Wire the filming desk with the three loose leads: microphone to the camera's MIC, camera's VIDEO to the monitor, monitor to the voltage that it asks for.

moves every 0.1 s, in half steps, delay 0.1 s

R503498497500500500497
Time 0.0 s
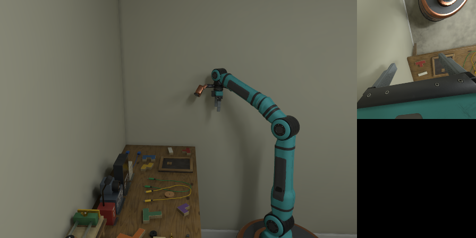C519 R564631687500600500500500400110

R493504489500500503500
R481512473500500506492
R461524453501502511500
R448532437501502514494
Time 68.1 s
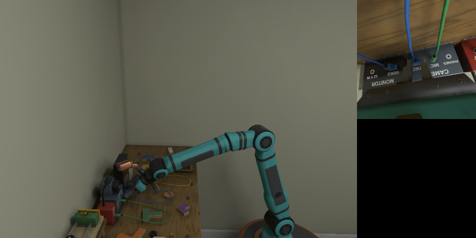C519 R430706543427568503496500400020

hold
hold
R494500500499498502500
R497498500
R502498501498500499500
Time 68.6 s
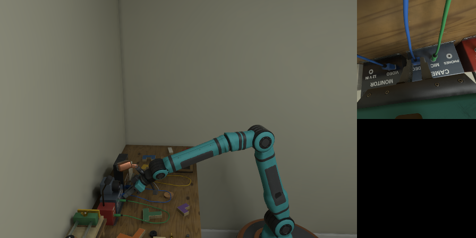C519 R429706543426567503496500400020

R504496501
R504496501500500497500
hold
hold
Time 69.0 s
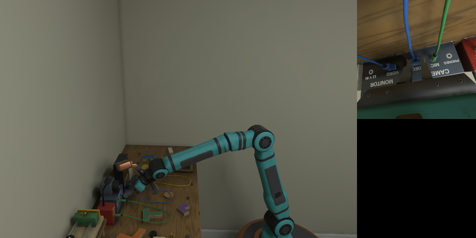C519 R429706543427568503496500400020

hold
R504498501500500500512
hold
hold
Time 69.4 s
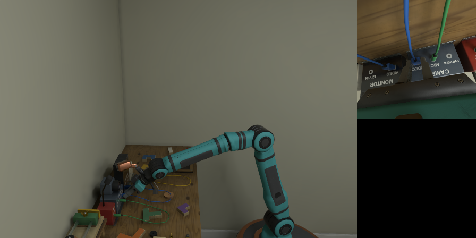C519 R429706543427568503496500400032

hold
R504494501
R514482502
R527466505
R546452523500502503500
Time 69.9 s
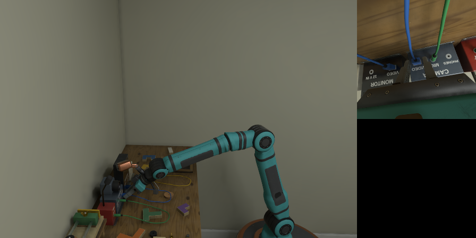C519 R430706543427568503497500400032

R560448546500504503497
R568456574499506504500
R568464592500508506500
R568480602500508506500
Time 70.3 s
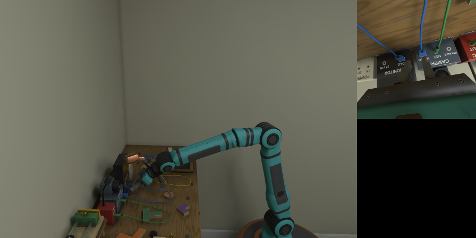C519 R439697550426567504495500400029

R565490605502508507497
R566502604500508506500
R565514603500508506500
R563528599500508506500
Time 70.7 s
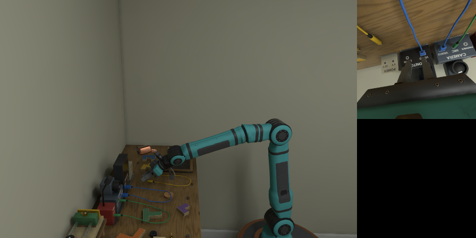C519 R451695568423564507490500400026

R560536590502508507500
R548534570
R534526550503506503497
R519514527502504501497
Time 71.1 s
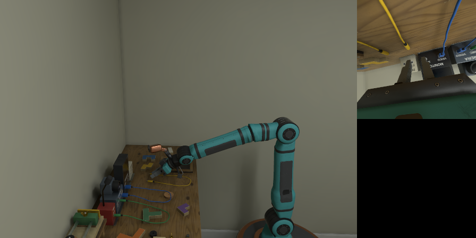C519 R461701584421560511486500401026

R508506512500502500500
hold
hold
hold
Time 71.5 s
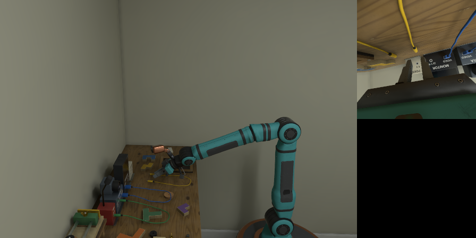C519 R464703588421560512484500401023

hold
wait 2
R492508501
R482520503
R473534504
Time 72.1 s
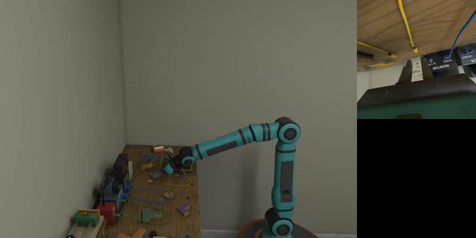C519 R463704588421560512484500401023

R472538505
R480536504
R487530502
R497518500
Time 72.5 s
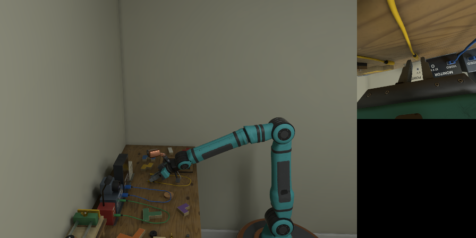C519 R458711589421560512484500401023

R500510500
hold
hold
hold
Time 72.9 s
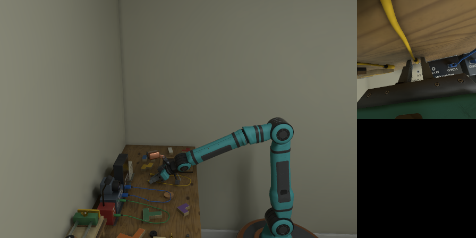C519 R457713589421560512484500401023

R500496500500498500497
hold
R502496501500500500479
R503498500
hold
